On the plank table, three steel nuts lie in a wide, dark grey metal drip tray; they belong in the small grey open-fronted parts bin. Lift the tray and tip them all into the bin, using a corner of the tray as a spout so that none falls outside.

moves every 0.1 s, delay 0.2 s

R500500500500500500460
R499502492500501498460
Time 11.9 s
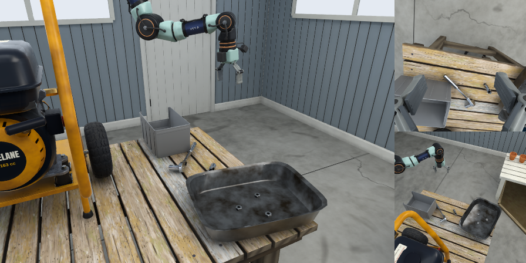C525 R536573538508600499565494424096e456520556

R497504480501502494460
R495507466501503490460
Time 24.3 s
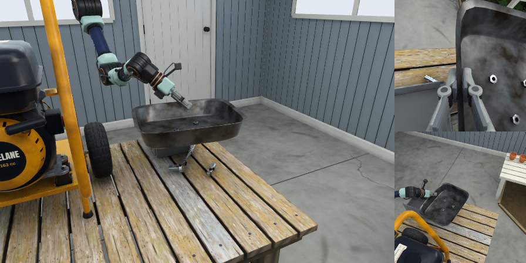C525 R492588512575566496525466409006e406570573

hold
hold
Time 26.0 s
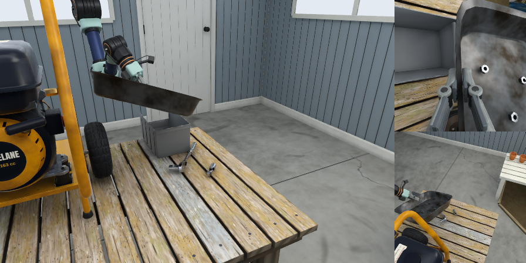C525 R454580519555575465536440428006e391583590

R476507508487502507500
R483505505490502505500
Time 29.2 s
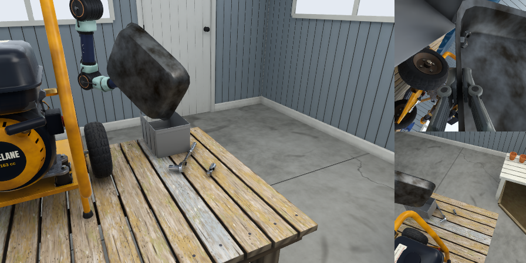C525 R442592538525515404562422503006e359590626

R503498503493500505500
R503499504493500504500
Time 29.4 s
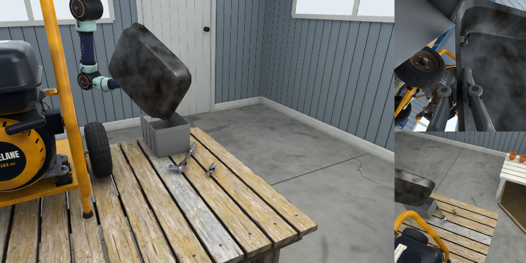C525 R443592539524510403565424508006e359590626

R503499504493500504500
R503499503493499504500
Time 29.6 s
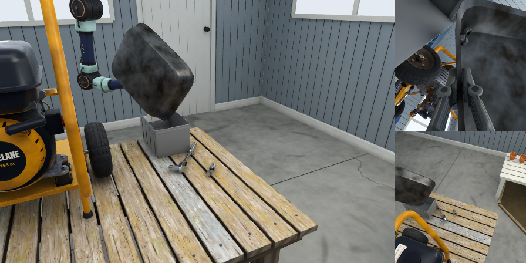C525 R443592539524506403568427512006e359590625

R503499503493499504500
R503500504493500504500
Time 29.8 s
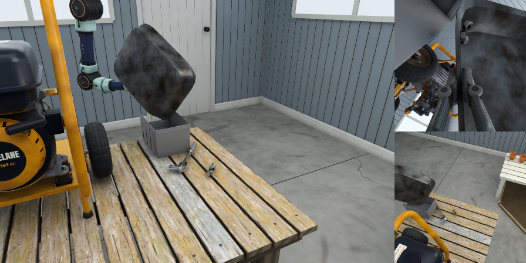C525 R444592540524502403570430516006e359590625

R503499504493501504500
R503499503493501504500
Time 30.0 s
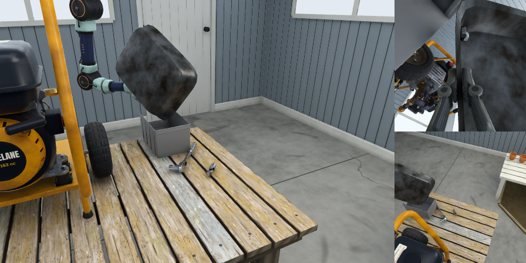C525 R444592541525498403572434520006e359590625

R503500503495500503500
R502500503496499502500
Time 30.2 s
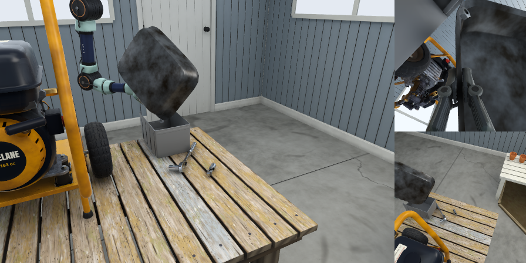C525 R445592542524493403574437523006e359590624

hold
R500499500499500500500
